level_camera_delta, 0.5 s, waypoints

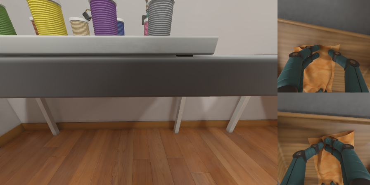R 61 -19 507, 0 100 -2, 14 -2 -99, 0, tips 0 -9 144, 12 9 146, -12 8 146. L -138 -20 471, 1 100 -1, -14 2 99, 22, tips 0 20 145, 12 -19 147, -12 -19 146. Base. Head 0 23. Camera 3, 0 39 92, 100 0 0

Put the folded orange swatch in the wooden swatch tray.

R500501500500500500501t500499500i500501501m500501500 L500501503500500500486t500492500i500508500m500508500
